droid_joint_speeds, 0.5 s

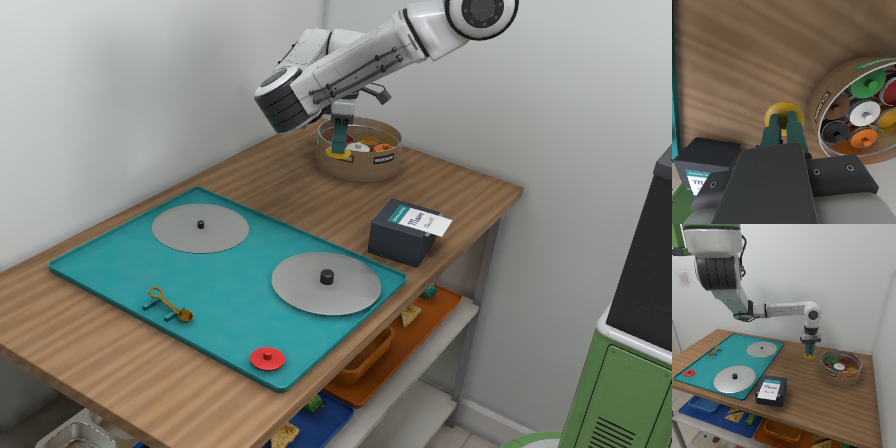R joints -32 53 93 101 -53 -94 -103, 684 -198 115, 0 0 -100, 56 -83 -1, 12. Torso joints 563. Base. Camera -203 1237 893, 45 -74 -50, -82 -56 10

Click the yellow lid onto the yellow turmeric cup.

[0.80, 0.06, -0.37, -0.66, -0.03, 0.09, -0.05, 0.92, 0.000, 0.000, 0.000, 0.000]
